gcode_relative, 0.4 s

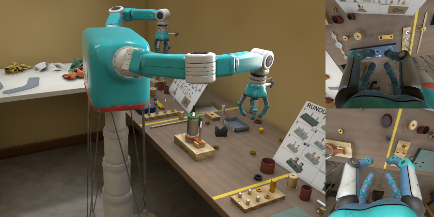R 448 -460 278, -1 1 -100, -44 -90 -1, 41, tips 0 -27 124, 27 0 123, 0 27 123, -27 0 123. L 351 396 328, 0 1 -100, 72 -69 0, 32, tips 0 23 124, 23 0 123, 0 -23 123, -22 0 123. Base. Camera -240 -1478 771, 29 88 -38, 95 -30 3

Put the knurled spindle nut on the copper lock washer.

T1 G91 G1 X37.6 Y-31.6 Z-76.9 A0.0 B-0.6 C5.7 S41.0
T2 G91 G1 X-0.5 Y0.6 Z-0.1 A0.0 B0.0 C0.0 S32.8
M100 (base) -0.7 0.0 0.0
